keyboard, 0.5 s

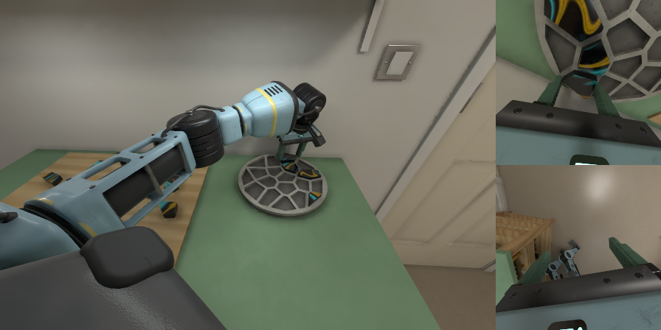R 459 282 -253, -1 100 0, 34 0 -94, 110. L 145 379 544, -6 98 20, -96 -1 -27, 59. Base. Head 40 38. Camera 424, 0 61 79, 100 0 0

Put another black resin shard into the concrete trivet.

L> d1 f3 z14
